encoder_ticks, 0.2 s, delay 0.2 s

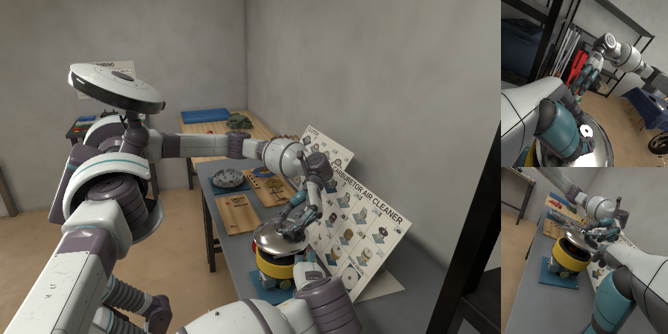R joints 127 110 -96 117 -47 65 116, 448 -492 181, 11 23 -97, 45 86 25, 119, tips 21 -39 134, 30 155 135, 6 155 137. L joints 107 13 -80 88 139 -66 1, 508 -266 232, -86 -8 -50, -10 100 1, 12, tips 22 -35 153, 23 -80 154, 9 -56 78. Torso joints 419. Base. Camera 166 -925 774, 31 85 -43, 94 -35 -1
3490,3299,956,3384,1517,2790,3368,119,21,-39,134,30,155,135,6,155,137,3270,2191,1133,3050,3625,1301,2061,12,22,-35,153,23,-80,154,9,-56,78,419,0,0,2048

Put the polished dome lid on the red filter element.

3490,3299,955,3384,1517,2790,3368,119,22,-40,134,30,155,136,6,155,136,3265,2190,1134,3044,3628,1297,2059,0,24,-52,149,25,-64,150,9,-56,78,419,0,0,2048
